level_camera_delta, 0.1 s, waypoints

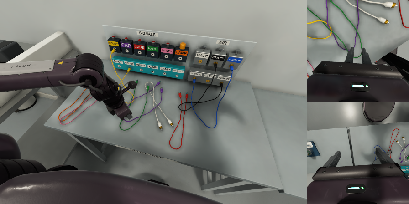R 442 205 113, 0 100 0, -97 0 24, 110. L -116 493 314, 19 97 16, 54 3 -84, 23. Base. Head 14 52. Camera 586, 0 79 62, 100 0 0

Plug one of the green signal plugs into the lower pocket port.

R501500501 L517501548511477492500 B500499500 E495500
